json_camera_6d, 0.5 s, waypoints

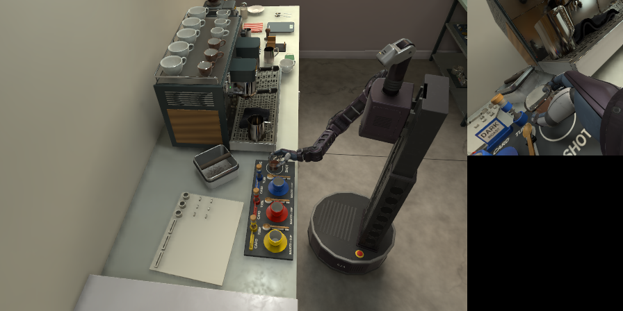R 200 30 1553, -80 59 -11, -53 -61 59, 49, tips 13 10 104, 17 71 105, 4 71 105, -10 70 102, -23 68 92. Base. Camera 1208, -8 -67 -74
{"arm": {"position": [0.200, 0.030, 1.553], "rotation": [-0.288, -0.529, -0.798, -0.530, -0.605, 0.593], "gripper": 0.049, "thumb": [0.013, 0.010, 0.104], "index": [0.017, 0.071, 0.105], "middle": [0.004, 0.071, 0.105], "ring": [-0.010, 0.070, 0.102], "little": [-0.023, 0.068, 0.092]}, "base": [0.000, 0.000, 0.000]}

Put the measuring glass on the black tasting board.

{"arm": {"position": [0.200, 0.030, 1.553], "rotation": [-0.289, -0.530, -0.798, -0.530, -0.605, 0.594], "gripper": 0.068, "thumb": [0.012, -0.004, 0.104], "index": [0.017, 0.084, 0.106], "middle": [0.004, 0.083, 0.105], "ring": [-0.010, 0.081, 0.102], "little": [-0.023, 0.079, 0.090]}, "base": [0.000, 0.000, 0.000]}
